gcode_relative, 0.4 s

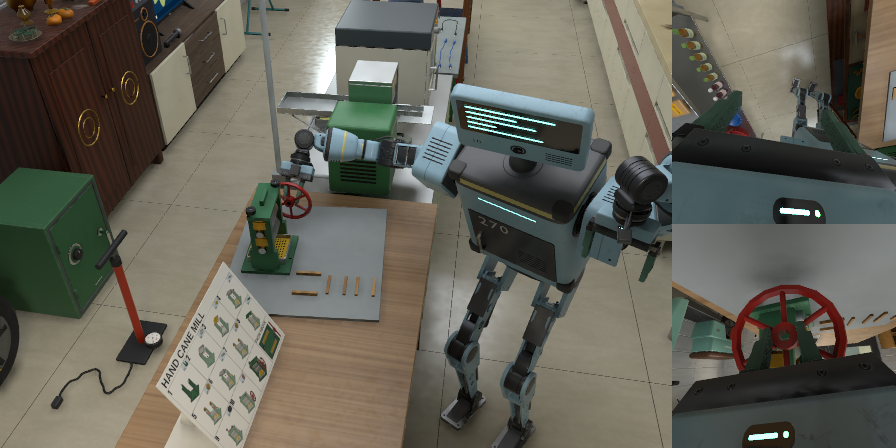R 238 -744 117, 65 24 -72, -44 89 -10, 33. L 348 333 494, 0 0 -100, 0 -100 0, 110. Base. Camera 1457 558 1390, -58 -53 -62, -65 76 -3

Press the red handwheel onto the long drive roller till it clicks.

T1 G91 G1 X31.6 Y-24.2 Z-5.6 A-10.8 B-6.7 C7.8 S0.3
